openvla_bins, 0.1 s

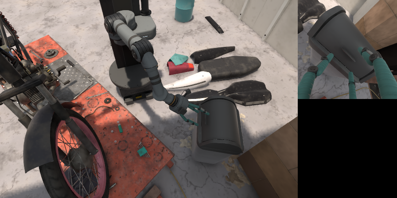R 303 103 977, 82 44 36, 54 -39 -75, 88. Base. Camera 1143, -4 -57 -82

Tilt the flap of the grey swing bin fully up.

130 128 129 128 128 128 130 128 128 128
